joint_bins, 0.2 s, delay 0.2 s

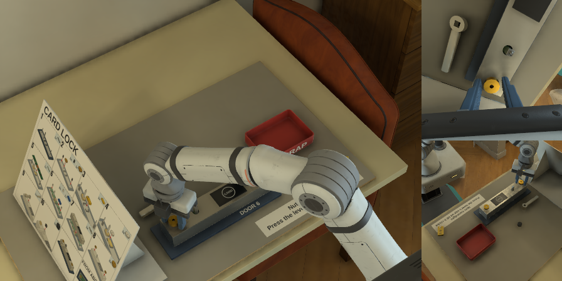R joints -35 31 89 0 61 88, 532 326 874, 0 -1 -100, -80 -60 1, 33. Torso joints 353. Camera -289 591 2261, 56 -25 -79, -45 -89 -3

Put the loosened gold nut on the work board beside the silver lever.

128 128 127 128 129 70 33 128
